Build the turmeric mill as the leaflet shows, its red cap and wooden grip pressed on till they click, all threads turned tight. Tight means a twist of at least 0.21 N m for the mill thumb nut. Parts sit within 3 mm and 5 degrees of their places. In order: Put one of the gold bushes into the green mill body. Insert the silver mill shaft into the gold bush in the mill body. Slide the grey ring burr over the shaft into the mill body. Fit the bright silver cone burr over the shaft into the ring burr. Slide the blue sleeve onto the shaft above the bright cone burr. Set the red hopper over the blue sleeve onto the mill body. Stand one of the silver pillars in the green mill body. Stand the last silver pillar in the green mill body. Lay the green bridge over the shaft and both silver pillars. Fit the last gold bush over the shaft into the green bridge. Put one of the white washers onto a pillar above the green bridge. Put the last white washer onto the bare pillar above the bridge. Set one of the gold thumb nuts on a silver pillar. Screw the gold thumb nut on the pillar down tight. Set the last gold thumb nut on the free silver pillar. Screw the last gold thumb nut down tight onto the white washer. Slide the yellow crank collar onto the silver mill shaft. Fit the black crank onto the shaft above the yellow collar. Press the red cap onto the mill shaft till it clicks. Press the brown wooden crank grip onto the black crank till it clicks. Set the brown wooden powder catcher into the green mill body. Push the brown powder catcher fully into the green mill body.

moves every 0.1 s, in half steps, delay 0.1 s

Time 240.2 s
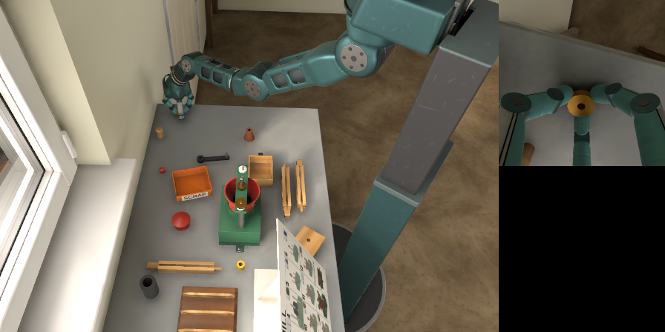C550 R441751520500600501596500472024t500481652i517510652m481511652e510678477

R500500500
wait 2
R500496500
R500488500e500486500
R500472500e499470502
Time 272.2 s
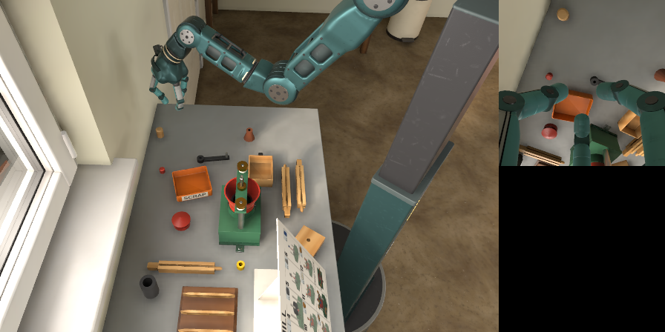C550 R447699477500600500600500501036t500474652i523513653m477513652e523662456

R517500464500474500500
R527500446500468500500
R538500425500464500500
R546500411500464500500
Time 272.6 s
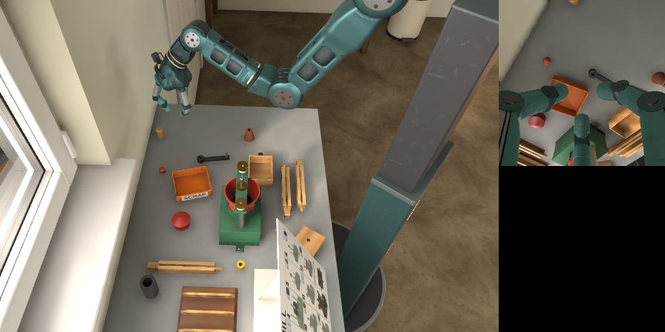C550 R452699467500600500598500522036t500474652i523513653m477513652e528665452

R549500403500466500500
R551500400498468499500
R551500400499472497500
R549500399499474497500
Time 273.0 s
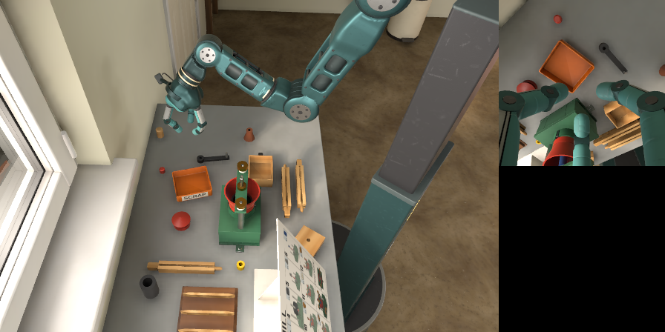C550 R462699447499600501590500544036t500474652i523513653m477513652e537669445

R549498399498472499500
R551498400498470499500
R551500400498468499500
R550500402498468499500
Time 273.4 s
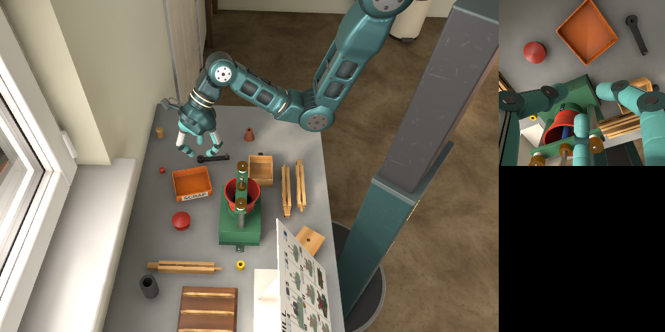C550 R472699426500600500579500562036t500474652i523513653m477513652e545671440

R546500404498464499500
R543500412500462500500
R539500421500462500500
R536500428498462499500
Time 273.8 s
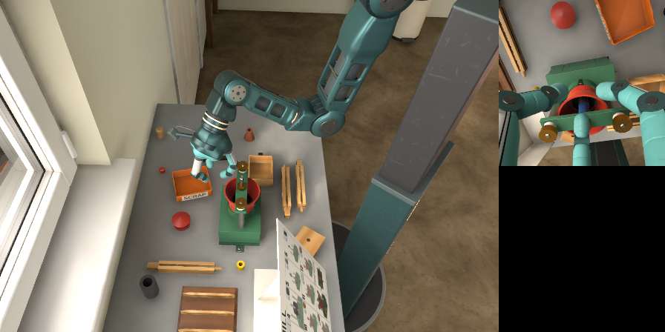C550 R482699407499600501560500580036t500474652i523513653m477513652e549672437

R531498435498462499500
R529498441498460499500
R527500446498460499500
R525500450499460497500
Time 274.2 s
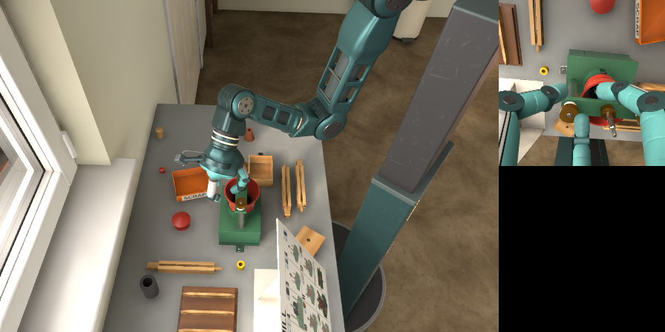C550 R488699395499600500535500594036t500474652i523513653m477513652e548672434

R522502453501462498500
R520504456500462500500
R518508462498462499500
R519512465498460499500
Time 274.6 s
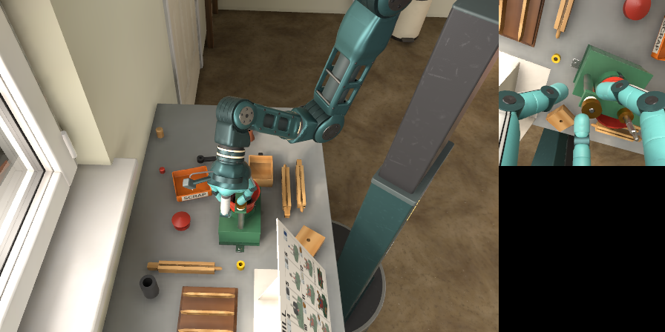C550 R492700386500600500509500600036t500474652i523513653m477513652e546671432

R516520466498460499500
R515526469500462500500
R514530471500462500500
R513530473500462500500
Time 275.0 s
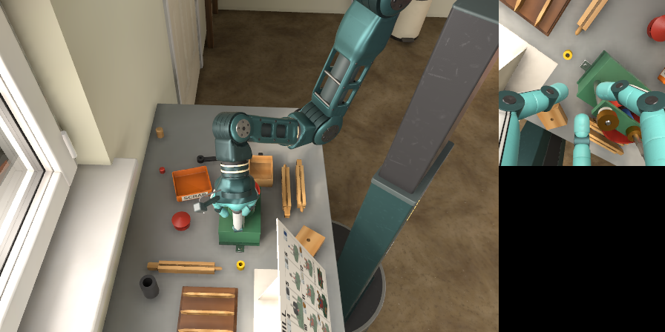C550 R495704380500600500484500599036t500474652i523513653m477513652e545671430

R512528477498462499500
R510526480498460499500
R509524484500460500500
R507524488500462500500
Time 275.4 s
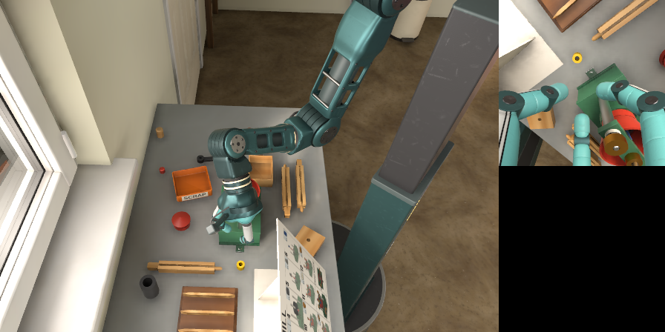C550 R498710375500600500454500589036t500474652i523513653m477513652e542670427

R505528489500462500500
R504540491500464500500
R503566493500472500500
R502590496500482500500
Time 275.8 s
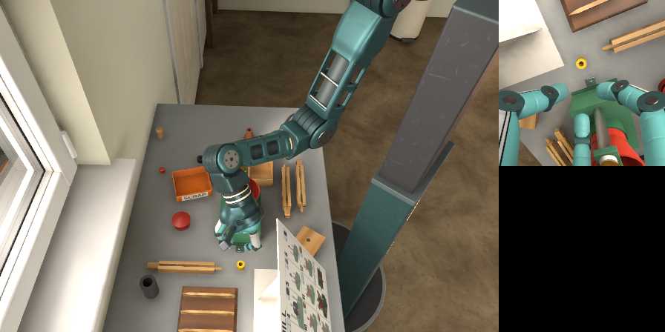C550 R499719373500600500434500575036t500474652i523513653m477513652e540669424

R501596498
R500588500500498500500
R500566500
R500544500
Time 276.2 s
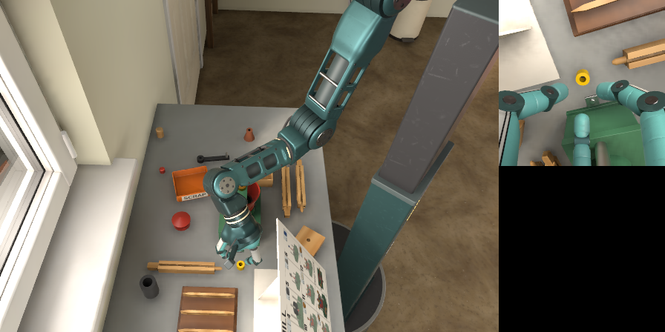C550 R499737373500600501431500572036t500474652i523513653m477513652e539668423

R500524500
R500510500
R500502500
hold
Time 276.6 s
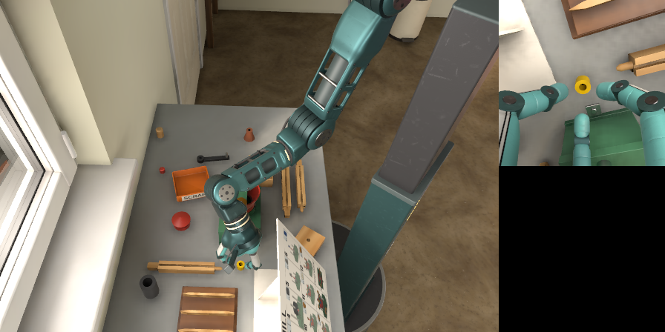C550 R499740372500600500431500572036t500474652i523513653m477513652e539668423

hold
R500502500500488500500
R499506502500476500500
R500508500500470500500
R500508500500468500500
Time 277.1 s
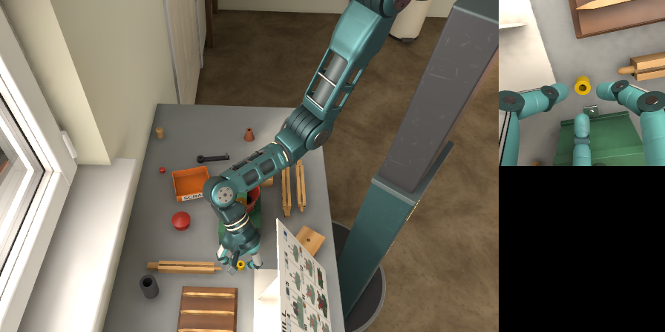C550 R499741373500600500422500563036t500474652i523513653m477513652e537667422

R500508500500464500500
R499508502500462500500
R499508502500462500500
R500508500500462500500
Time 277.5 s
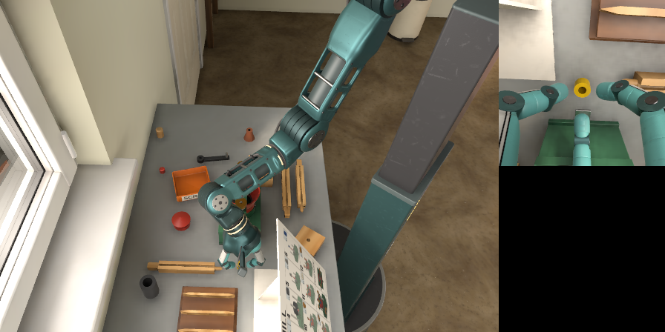C550 R499743373500600500408500540036t500474652i523513653m477513652e533664418

R500508500500462500500
R500508500500464500500
R498508499500466500500
R500510500501468498500
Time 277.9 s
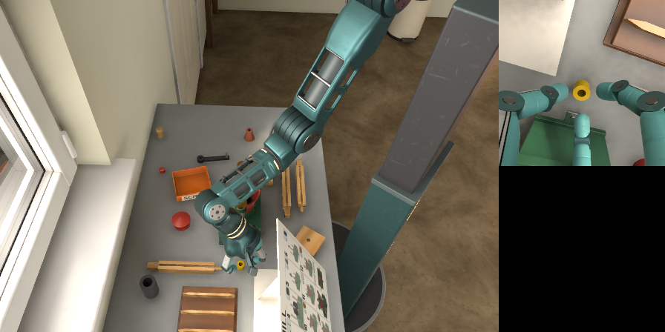C550 R499745373500600499401500515036t500474652i523513653m477513652e529661414

R500514500500476500500
R500518500500484500500
R500524500
R498524499
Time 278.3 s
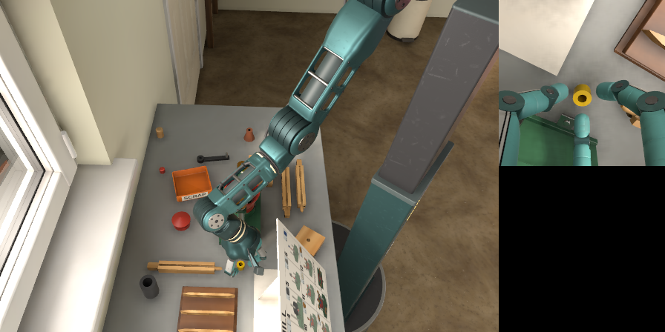C550 R499748373500600499400500502036t500474652i523513653m477513652e525658410

R499516502
hold
hold
hold
Rt500502500i497498500m502499500
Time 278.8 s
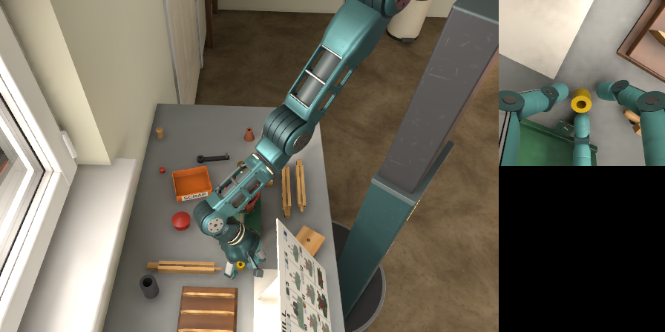C550 R498750373500600500400500502036t500474652i523513653m477513652e523656408

Rt500504500i495497500m504498500
Rt500504500
Rt500504500i495497500m504498500
Rt500504500i495497500m504498500
Rt500504500i495497500m504498500
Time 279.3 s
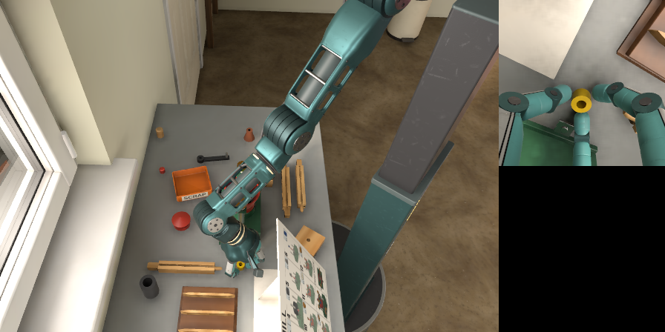C550 R498750373500600500400500502025t500479652i517510653m481511652e523656408

Rt500504500i495497500m504498500
Rt500505500i495497500m504498500
Rt500501500i498499499m501499500
Rt500504498i493496496m506496497
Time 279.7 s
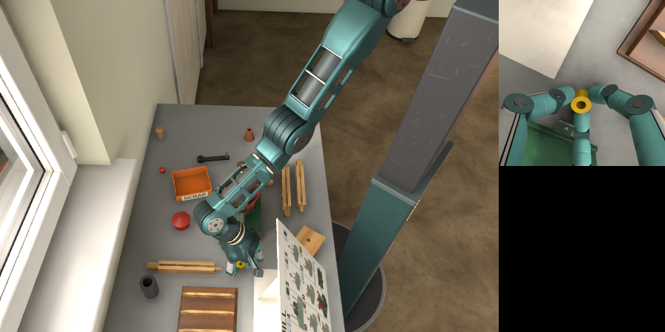C550 R498750373500600499400500502018t500482653i514508654m484509653e523656408

Rt500508495i488493492m511493493
Rt500511494i485491491m514492492
Ri486492492
Rt500509497i488493494m510494495
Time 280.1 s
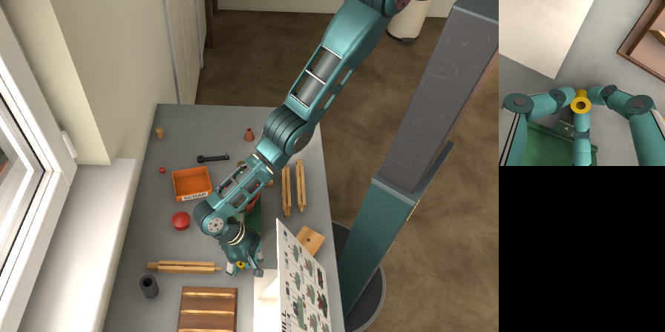C550 R498750373500600500400500502016t500483652i513508652m485508652e523656408

Rt500507497i491494495m508495496
hold
hold
R500494500e501496498
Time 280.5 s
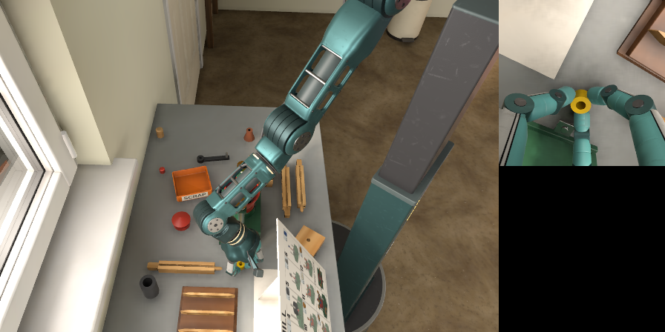C550 R498750373500600500400500502017t500483652i513508652m485509652e523656408

R500482500e501482498
R502466501e502466501
R502458501e501456498
R502460501e499458497
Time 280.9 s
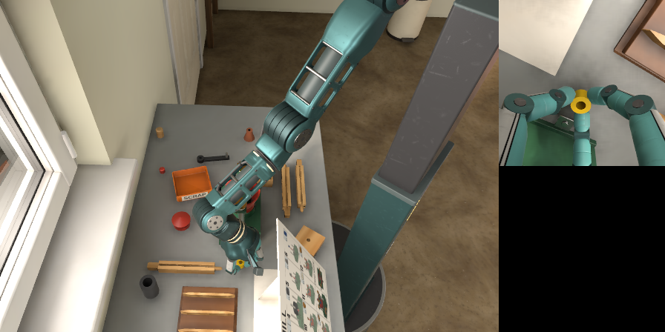C550 R498746373500600499400500502017t500483652i513508652m485509652e523650409

R500474500e499470497
R500488500e501488498
hold
hold
